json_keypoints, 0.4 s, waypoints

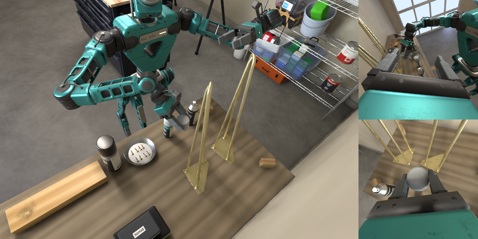R 535 -147 204, 60 36 -72, 51 -86 0, 51. L 430 133 404, -17 -95 -27, -87 27 -41, 94. Camera 886 -490 871, -44 41 -80, 60 80 8
{"right": {"points": [462.9, -189.9, 290.0, 516.7, -116.5, 204.1, 553.0, -177.6, 204.1]}, "left": {"points": [450.3, 246.9, 436.1, 380.3, 148.5, 380.7, 479.8, 117.7, 427.1]}}

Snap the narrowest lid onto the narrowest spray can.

{"right": {"points": [411.6, -106.4, 293.2, 469.3, -38.7, 207.0, 499.4, -92.4, 207.0]}, "left": {"points": [450.2, 247.2, 436.1, 380.4, 148.7, 380.7, 479.8, 118.0, 427.1]}}
